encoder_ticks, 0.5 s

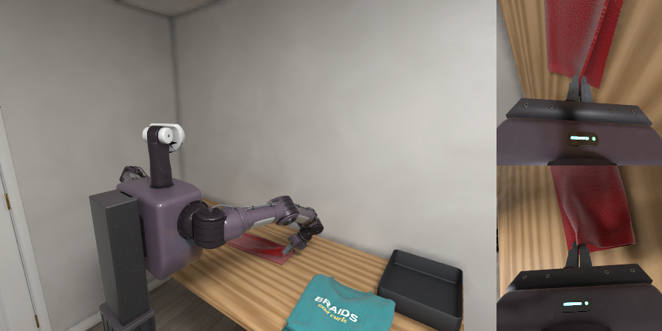R joints 88 15 -140 37 -31 75 -116, 608 -151 47, -29 57 -77, 92 -3 -38, 3. L joints 95 74 -123 111 -34 -29 -149, 526 350 43, 56 6 -83, -82 -9 -56, 3. Torso joints 714. Base. Camera -375 -772 779, 73 64 -24, 66 -75 0
3053,2217,459,2468,1697,2904,725,3,3130,2890,651,3308,1662,1723,356,3,714,0,0,2048

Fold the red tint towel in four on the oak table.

3048,2215,459,2463,1696,2906,724,0,3122,2892,645,3310,1686,1714,344,0,715,0,0,2048
